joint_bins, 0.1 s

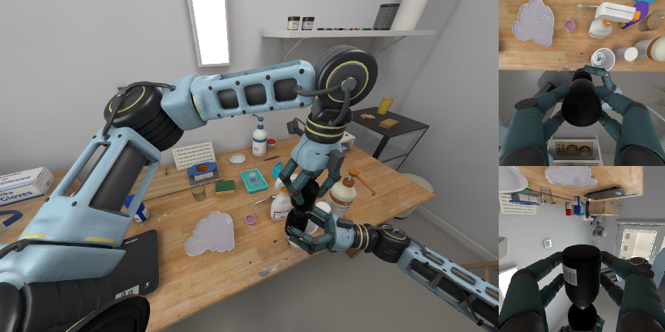R joints 58 48 -82 100 -13 48 -16, 408 15 217, -17 98 0, -98 -17 0, 45, tips 18 -30 131, 19 30 131, -19 31 131, -19 -30 131. L joints 113 20 -84 94 -68 101 33, 407 17 351, 1 0 -100, 71 -71 1, 32, tips 18 24 130, 19 -24 131, -19 -25 130, -19 25 131. Torso joints 658. Base. Head 23 39. Camera 133 33 619, 71 30 -63, 39 -92 0

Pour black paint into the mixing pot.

128 128 128 128 128 128 128 63 128 128 128 128 128 128 128 128 128 128 128 128 125 130 126 132 125 125 129 38 128 128 128 128 128 129 128 128 129 128 128 129 128 128 128 128 128 128
